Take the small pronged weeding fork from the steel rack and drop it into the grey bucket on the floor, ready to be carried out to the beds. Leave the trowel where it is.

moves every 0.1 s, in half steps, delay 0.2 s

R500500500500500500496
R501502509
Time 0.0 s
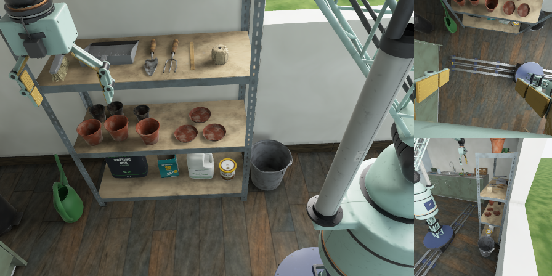C547 R405626405500600500600500502176e516507384

R505508523504502499489
R509514541508502496500
R512518555510504495489
R515524571514504496500
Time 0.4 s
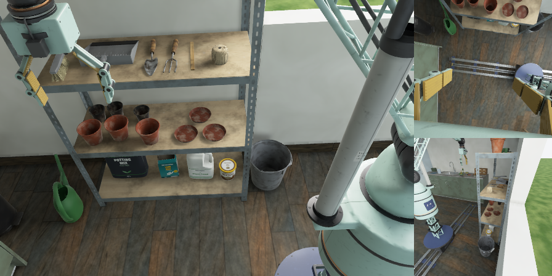C547 R405627408500600501600500501165e516508384

R519528585517504495485
R522528593518504496500
R522530599520504497485
R527528599522504497500
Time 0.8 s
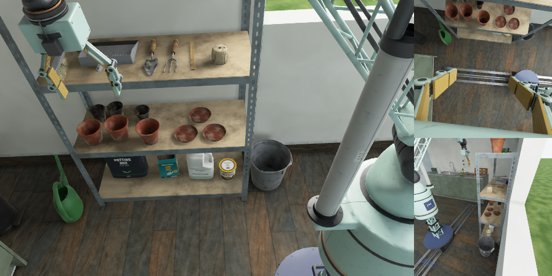C547 R409632425504599511600496498141e514510388

R526528600522504497485
R526530600523504495500
R526528600522504497485
R528526601524502498500
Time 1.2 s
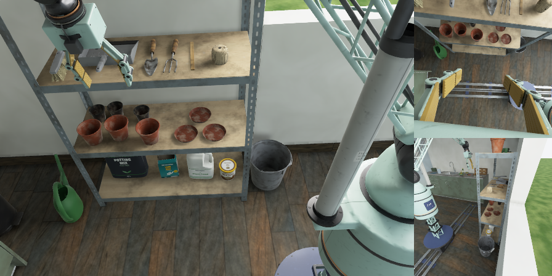C547 R415639447507597524600494494118e514511394

R530526602524502498485
R529528599522502499500
R527528599522500499485
R530524600522500499500
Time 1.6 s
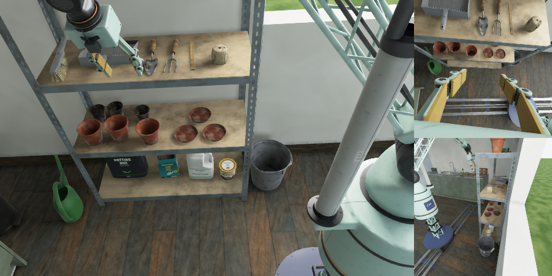C547 R421644466510593536599493491097e513514400

R529524599522500499485
R528526601522500499500
R529528599521500501500
R529526599519498500500
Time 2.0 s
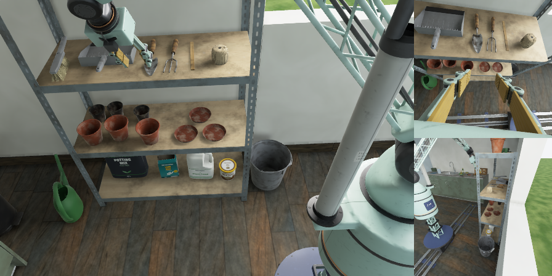C547 R428650490511586549599493489070e512517408

R530524600519498500500
R529526599519498500500
R527528599519498500500
R528526601518498502500
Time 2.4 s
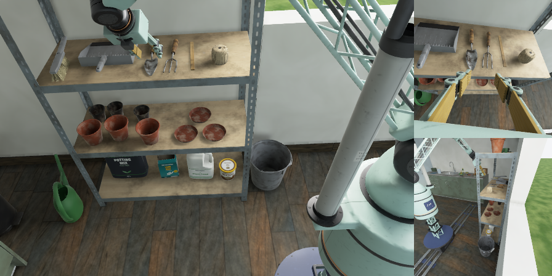C547 R435656512511580559599494488070e512521416

R526526600518498502500
R527528599516498502500
R524530600516496502500
R523530597516494503500
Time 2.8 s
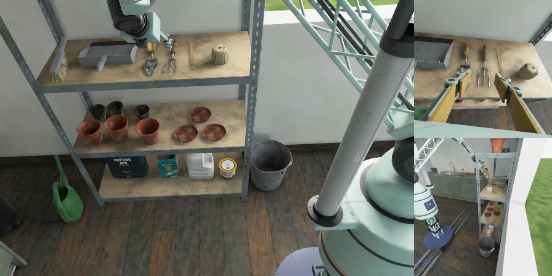C547 R441662534511573568599496489070e511527427

R518528593516494503500
R512526581514496503500
R508524568512496502500
R507516553509494503500
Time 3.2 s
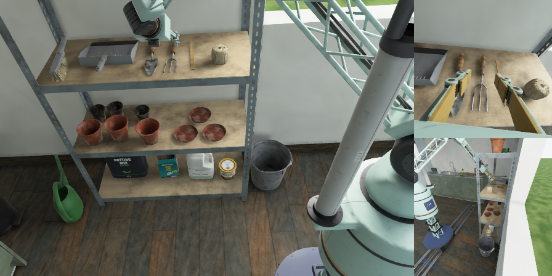C547 R446668554508566575600498491070e512534438

R503512539
R501508522506496502500
R499504508504498501500
hold
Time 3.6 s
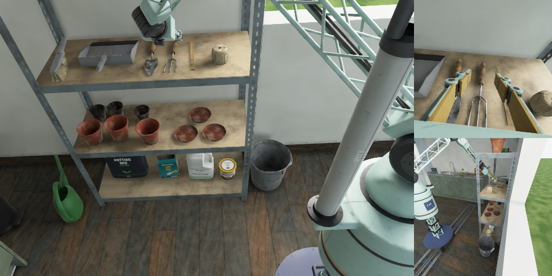C547 R447672565506563578600500493070e512540445

hold
R499504502500500500497
R500512511
R502522524500500500490
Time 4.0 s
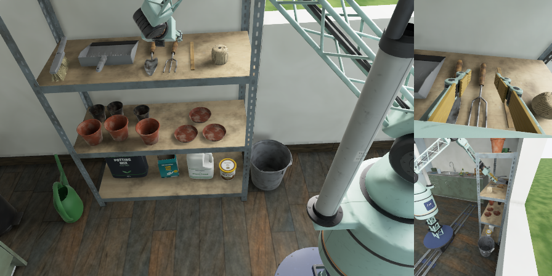C547 R447672566505562579600500494070e512540446

R504534537
R504540544500498500494
R502544543
R502542541502498501500
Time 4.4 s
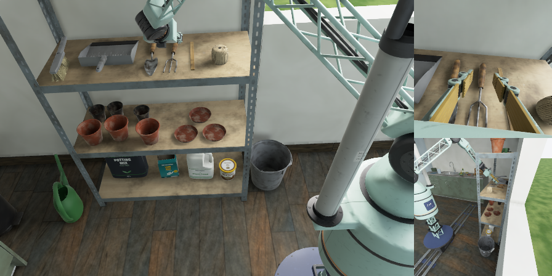C547 R448678572505562578600500493057e511544450

R502538537
R501534532
R500528525
R500524519
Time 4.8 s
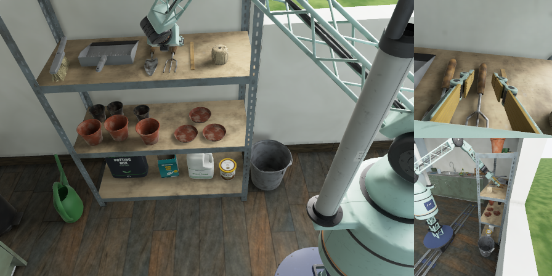C547 R449687580505562578600499494054e510553457

R499516515
R501512509502498501460
R501508504500498500460
R500504500500500500460
